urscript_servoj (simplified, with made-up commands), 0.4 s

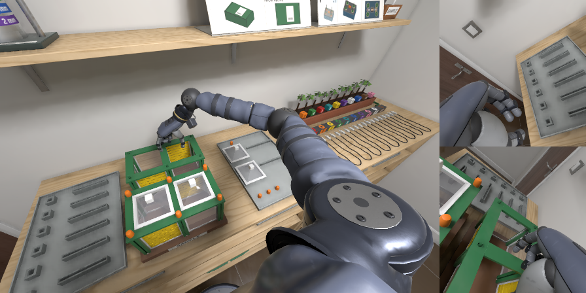R joints 72 45 -71 80 98 -63 -41, 614 -196 231, 4 0 -100, 38 92 1, 48, tips 15 4 124, 15 90 125, 6 44 75, -10 40 66, -21 39 60. L joints 63 96 -50 131 78 -69 40, 420 370 351, 0 0 -100, -100 0 0, 18, tips 15 -30 124, 24 -63 125, 6 -64 126, -10 -40 66, -22 -39 59. Torso joints 838. Base. Head -38 44. Camera 115 -51 693, 57 -45 -69, -62 -78 0
right: servoj([1.2596, 0.7867, -1.2329, 1.3896, 1.7162, -1.0951, -0.7117])
right: rq_move(128)
right: set_thumb([0.015, 0.004, 0.124])
right: set_index([0.015, 0.090, 0.125])
right: set_middle([0.006, 0.044, 0.075])
right: set_ring([-0.010, 0.040, 0.066])
right: set_little([-0.021, 0.039, 0.060])
left: servoj([1.0966, 1.6720, -0.8645, 2.2924, 1.3605, -1.2028, 0.7018])
left: rq_move(207)
left: set_thumb([0.015, -0.030, 0.124])
left: set_index([0.024, -0.063, 0.125])
left: set_middle([0.006, -0.064, 0.126])
left: set_ring([-0.010, -0.040, 0.066])
left: set_little([-0.022, -0.039, 0.059])
set_torso([0.838])
set_base([0.000, 0.000, 0.0000])
set_head([-0.6716, 0.7615])

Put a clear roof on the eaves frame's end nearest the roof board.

right: servoj([1.1879, 1.0635, -1.2239, 1.6780, 1.5985, -0.9673, -0.3788])
right: rq_move(195)
right: set_thumb([0.015, 0.022, 0.125])
right: set_index([0.015, 0.071, 0.125])
right: set_middle([0.006, 0.044, 0.074])
left: servoj([1.0968, 1.6726, -0.8643, 2.2935, 1.3600, -1.2030, 0.7024])
left: set_middle([0.006, -0.065, 0.125])
left: set_ring([-0.010, -0.041, 0.065])
left: set_little([-0.021, -0.039, 0.059])
set_base([0.000, 0.000, 0.0001])
set_head([-0.6701, 0.7615])
